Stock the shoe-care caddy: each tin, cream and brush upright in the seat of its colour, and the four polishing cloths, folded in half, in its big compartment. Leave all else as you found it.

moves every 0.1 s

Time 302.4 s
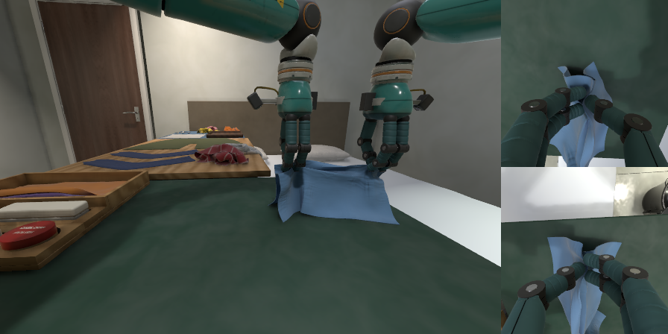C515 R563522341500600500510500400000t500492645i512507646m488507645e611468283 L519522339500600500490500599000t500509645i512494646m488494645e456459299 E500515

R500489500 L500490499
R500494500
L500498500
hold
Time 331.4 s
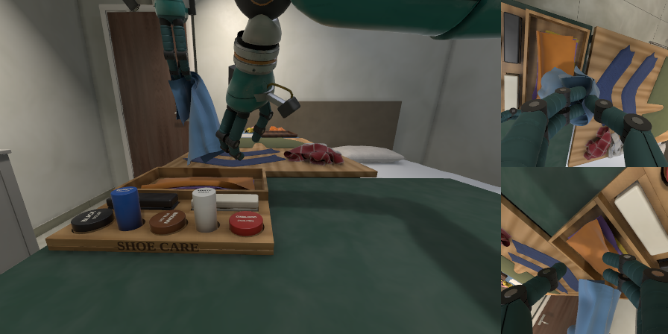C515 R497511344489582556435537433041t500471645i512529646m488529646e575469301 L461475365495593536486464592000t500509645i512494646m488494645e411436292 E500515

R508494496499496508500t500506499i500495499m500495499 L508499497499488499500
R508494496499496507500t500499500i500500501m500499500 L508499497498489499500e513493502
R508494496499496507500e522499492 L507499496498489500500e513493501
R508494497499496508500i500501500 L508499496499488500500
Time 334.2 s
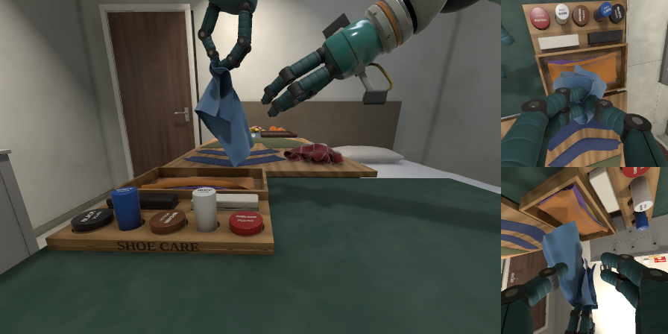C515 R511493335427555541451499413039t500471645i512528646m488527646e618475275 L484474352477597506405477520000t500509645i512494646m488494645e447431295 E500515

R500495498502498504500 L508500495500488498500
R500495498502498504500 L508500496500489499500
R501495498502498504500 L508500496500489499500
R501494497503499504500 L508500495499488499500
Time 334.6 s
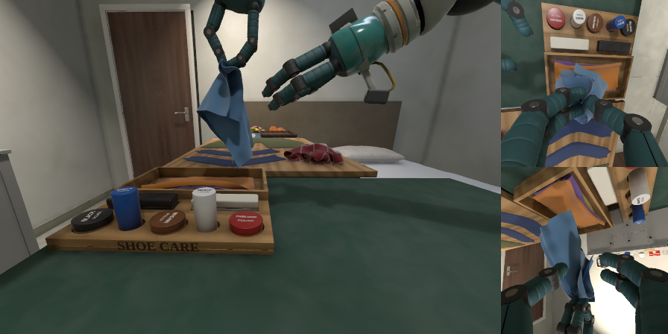C515 R511491334422548540454499411039t500471645i512528646m488527646e619476273 L488474350479598501402479501000t500509645i512494646m488494645e450431295 E500515

R500494497502499504500 L508499495499488499500
R500494498502498504500 L508500495500488499500e508496497
R501494499502498504500 L508500495500488498500
R501495498502499504500 L508500496500489498500
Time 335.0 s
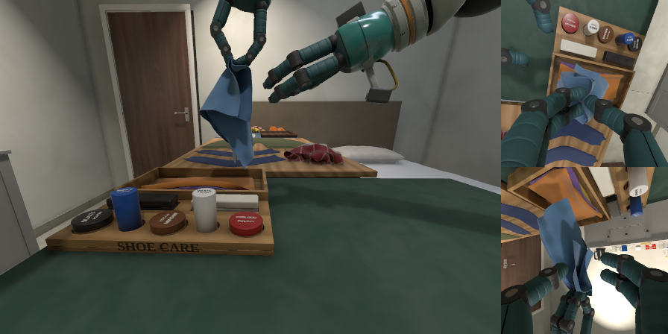C515 R511488333419542540456500410039t500471645i512528646m488527646e621477271 L491474348482598497403482483000t500509645i512494646m488494645e454431294 E500515

R500496498502499503500 L507501496500490499500
R500496498502499503500 L506500496500491499500
R500497498501499502500 L505499497500493499500e505496498
R500498499501499502500 L503500498500495500500e505495497
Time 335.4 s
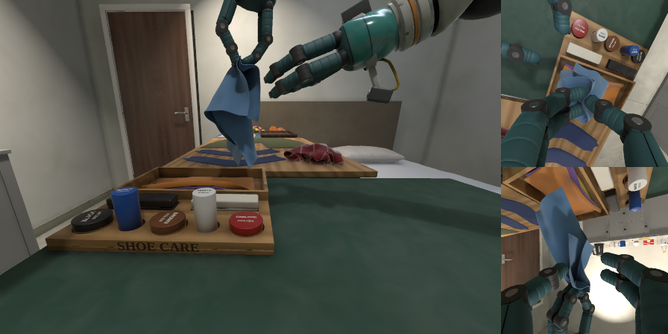C515 R511486332417538540457500410039t500471645i512528646m488527646e622477269 L494474346483598495406483472000t500509645i512494646m488494645e456430294 E500515

hold
L500500500
hold
hold
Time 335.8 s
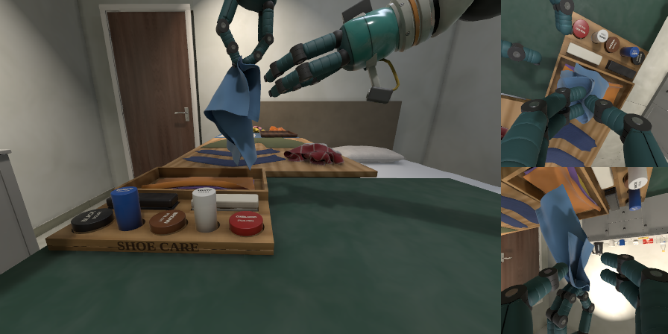C515 R511486332416537540457500410039t500471645i512528646m488527646e622478269 L494474346483598495406482470000t500509645i512494646m488494645e456430293 E500515

hold
hold
hold
hold
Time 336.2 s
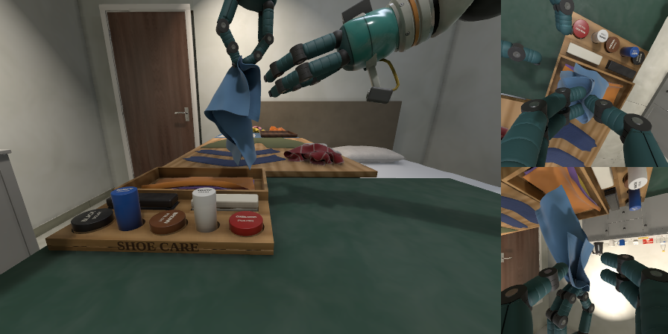C515 R511486332416537540457500410039t500471645i512528646m488527646e622478269 L494474346483598495406482470000t500509645i512494646m488494645e456430293 E500515

hold
hold
hold
hold
hold
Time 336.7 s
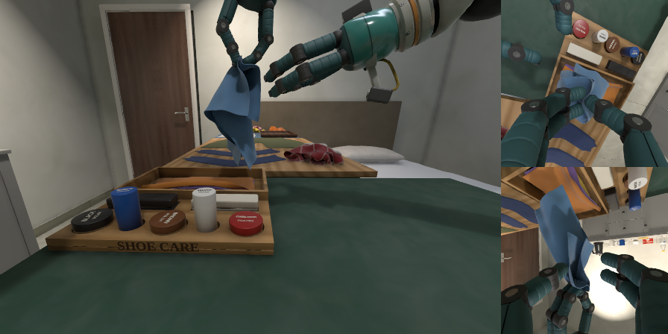C515 R511486332416537540457500410039t500471645i512528646m488527646e622478269 L494474346483598495406482471000t500509645i512494646m488494645e456430293 E500515

hold
hold
R496501501t500504500i500496500m500497500
R491502502m500496500e493499508
R487502503t500504500i500496500
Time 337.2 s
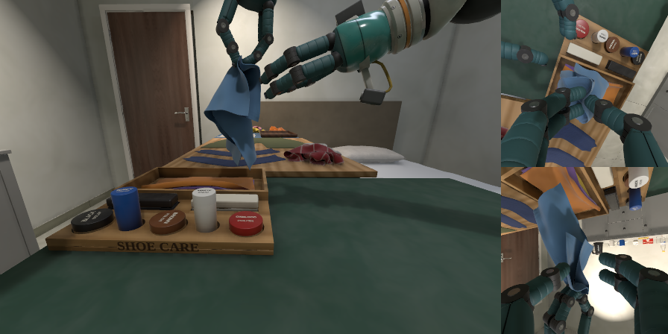C515 R509487333416537540457500410035t500474645i512525646m488525646e621478271 L494474346483598495406482470000t500509645i512494646m488494645e456430293 E500515

R486502504t500504500i500496500m500496500
R487503504t500504500i500496500m500496500
R488503504t500504500i500496500m500496500
R489503503i500498500m500499500
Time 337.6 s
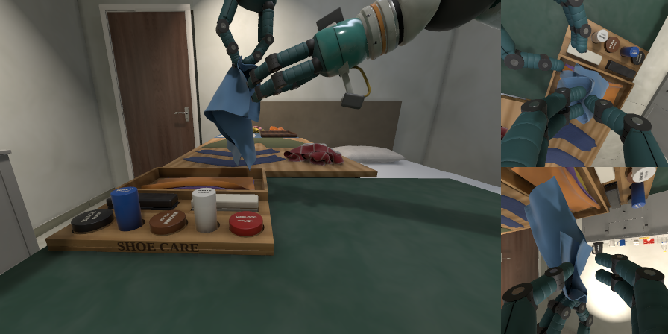C515 R503488334416537540457500410025t500479645i512521646m488521646e617480275 L494474346483598495406482470000t500509645i512494646m488494645e456430293 E500515

R489503504t500509497i500493498m500494498
R491504505t500502500i500499500m500499500
R492504505t500507498i500495499m500495499
R492504504t500499501i500501501m500501501
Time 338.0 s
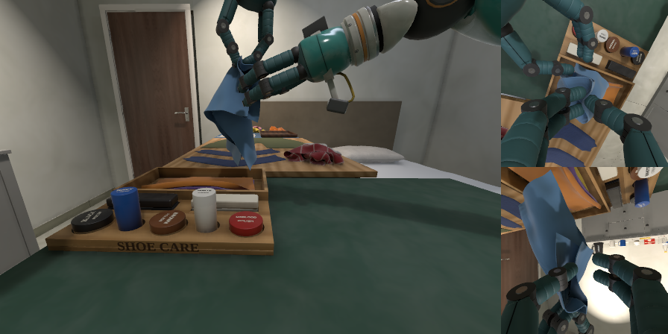C515 R499490336416537540457500410015t500484644i512517646m488517645e613482278 L494474346483598495406482471000t500509645i512494646m488494645e456430293 E500515

R491503504t500497501i500502501m500501501
R491503505
R492503505
R493504504
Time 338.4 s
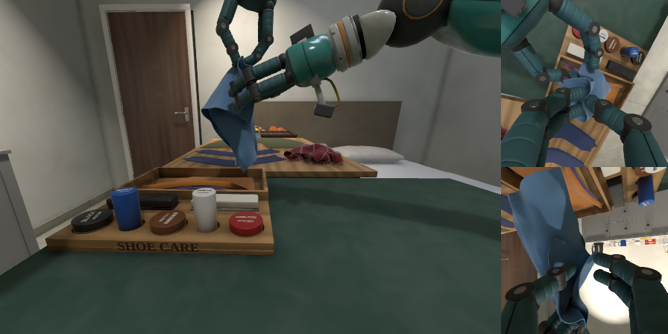C515 R495491338416537540457500410021t500481645i512519647m488519646e610484281 L494474346483598495406482471000t500509645i512494646m488494645e456430293 E500515

R493503504
hold
hold
hold
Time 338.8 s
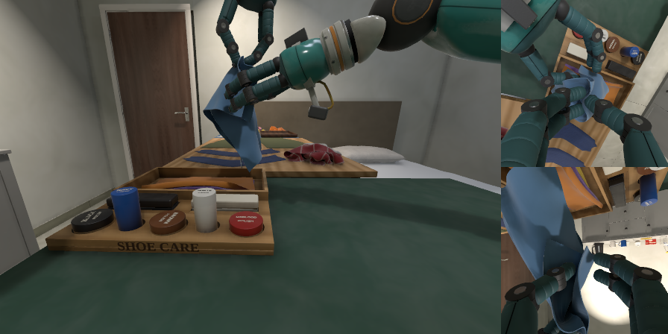C515 R494492339416537540457500410021t500481645i512519647m488519646e608485282 L494474346483598495406482471000t500509645i512494646m488494645e456430293 E500515

hold
R500501500
hold
hold
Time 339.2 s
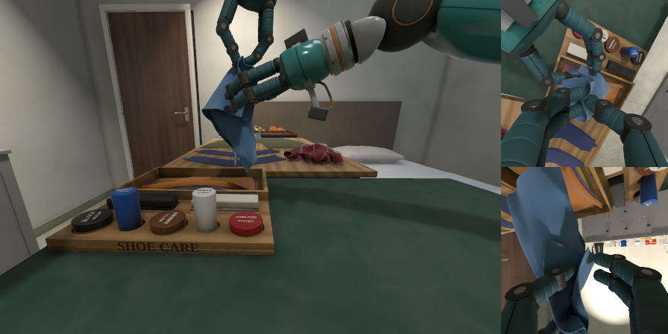C515 R494492339416537540457500410021t500481645i512519647m488519646e608485282 L494474346483598495406482471000t500509645i512494646m488494645e456430293 E500515

hold
hold
hold
hold
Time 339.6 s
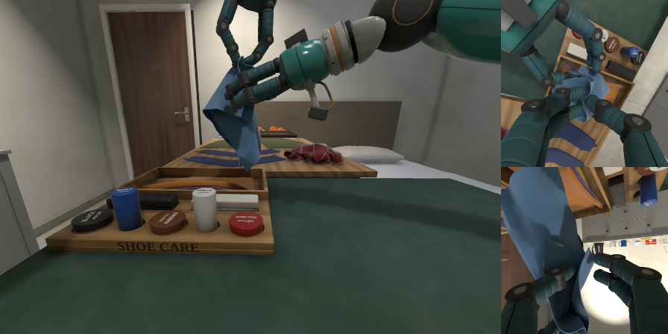C515 R494492339416537540457500410021t500481645i512519647m488519646e608485282 L494474346483598495406482470000t500509645i512494646m488494645e456430293 E500515

hold
hold
hold
R498501501i500499500
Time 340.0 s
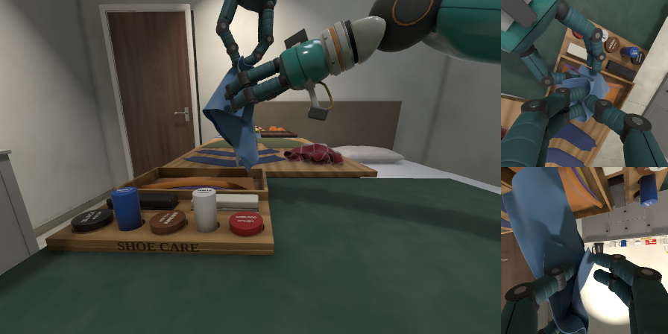C515 R494492339416537540457500410021t500481645i512519647m488519646e608485282 L494474346483598495406482470000t500509645i512494646m488494645e456430293 E500515

R495502501t500506498i500495498m500495498
R494503502t500502500i500497500m500497500
R494503502t500506498i500495499m500495499
R494502502t500513495i500489497m500490497
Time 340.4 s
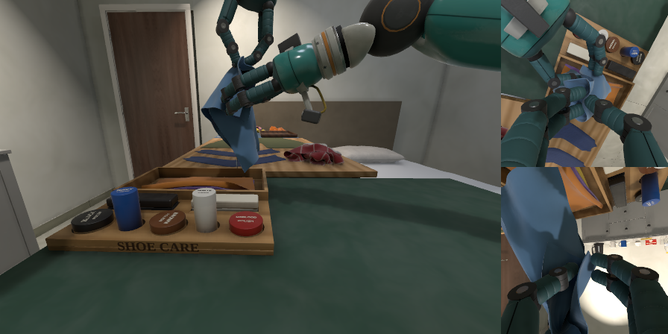C515 R491493340416537540457500410012t500485644i512515646m488515646e606486284 L494474346483598495406482470000t500509645i512494646m488494645e456430293 E500515

R495502502t500500501i500499500m500500501
Rt500504499i500496499m500496499
R499501500t500506498i500494498m500494498
Rt500506498i500496499m500495498
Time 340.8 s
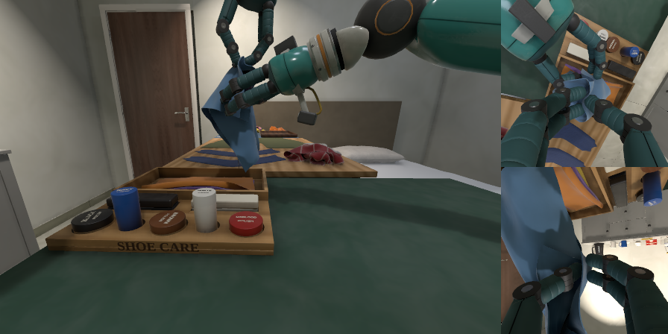C515 R490494340416537540457500410002t500491642i512510644m488510644e605486284 L494474346483598495406482471000t500509645i512494646m488494645e456430293 E500515

Rt500501500i500499500m500499500
R500500500t500497502i500502501
Rt500497502i500502501m500502501
Rt500497502m500502502
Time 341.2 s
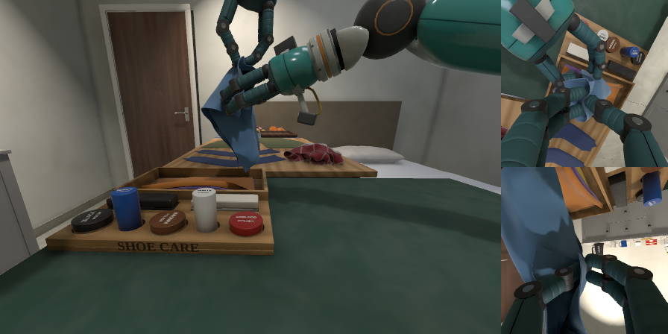C515 R490494340416537540457500410000t500491643i512509644m488509644e605486284 L494474346483598495406482471000t500509645i512494646m488494645e456430293 E500515

Ri500501501
Ri500501501
hold
Rt500499501
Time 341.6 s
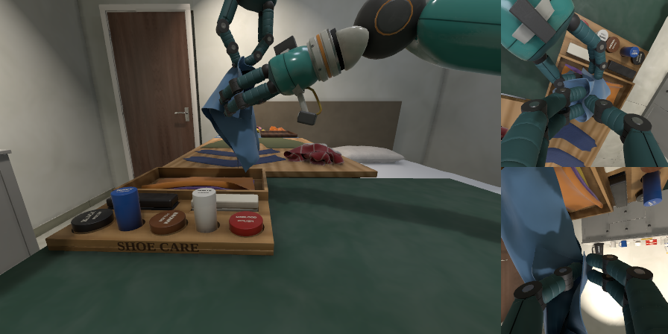C515 R490494340416537540457500410003t500490644i512510646m488510646e605486284 L494474346483598495406482471000t500509645i512494646m488494645e456430293 E500515

hold
hold
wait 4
Rt500499500
Rt500504499i500494498m500494498
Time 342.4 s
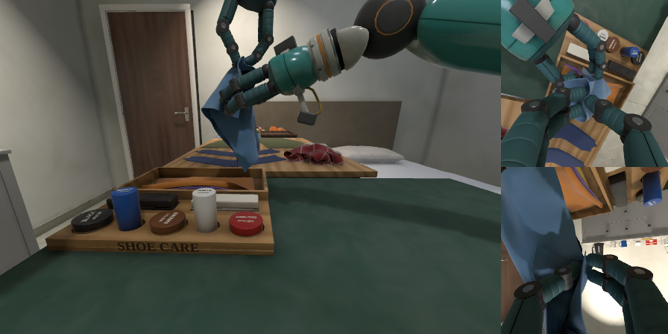C515 R490494340416537540457500410004t500489645i512510646m488510646e605486284 L494474346483598495406482470000t500509645i512494646m488494645e456430293 E500515

hold
Rt500504500i500495499
hold
hold
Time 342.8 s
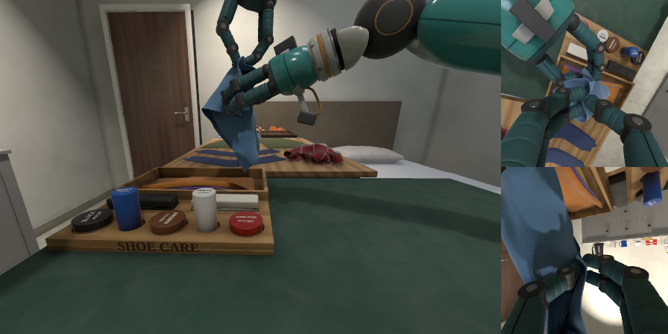C515 R490494340416537540457500410000t500492645i512506645m488506645e605486284 L494474346483598495406482470000t500509645i512494646m488494645e456430293 E500515

hold
hold
hold
hold
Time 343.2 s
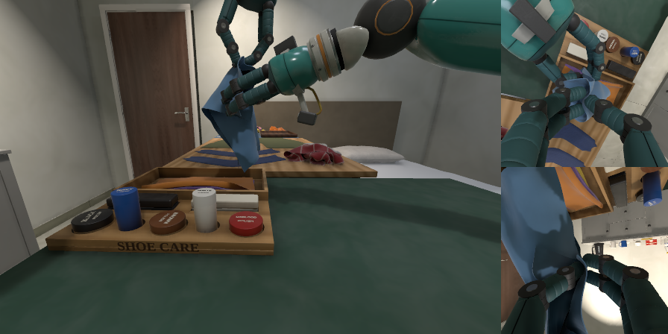C515 R490494340416537540457500410000t500492645i512506645m488506645e605486284 L494474346483598495406482470000t500509645i512494646m488494645e456430293 E500515

hold
Lt500508501i500491501m500491502
Lt500518500i500480501m500480502
Lt500523500i500477501m500475502
Lt500515500i500485500m500484500
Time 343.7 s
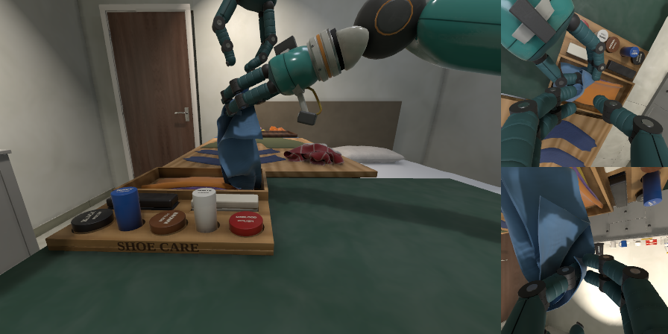C515 R490494340416537540457500410000t500492645i512506645m488506645e605486284 L494474346483598495406482470027t500523646i512479647m488479647e456430293 E500515

Lt500506500m500493500
hold
hold
hold
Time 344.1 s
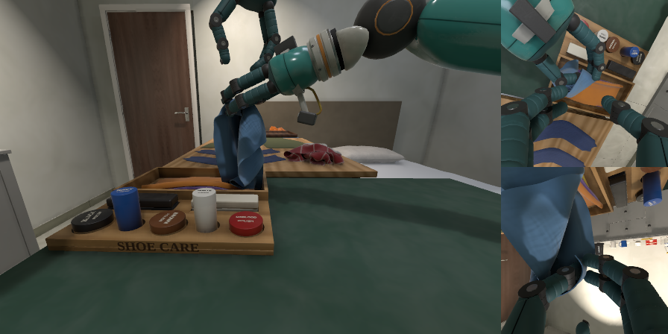C515 R490494340416537540457500410000t500492645i512506645m488506645e605486284 L494474346483598495406482470041t500530646i512472647m488471647e456430293 E500515

hold
hold
L499499500500500499500
R501498500 L496497500500502499500
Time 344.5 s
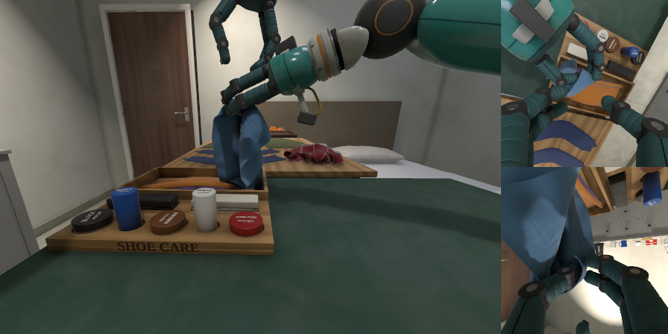C515 R490494340416537540457500410000t500492645i512506645m488506645e605486284 L494474346483598495406483471041t500529646i512472647m488471647e456430293 E500515

R502497501 L492495500500503498500
R503496501 L489494500500505497500
R503496501 L488493500501506497500
R503496501 L487492500501506498500
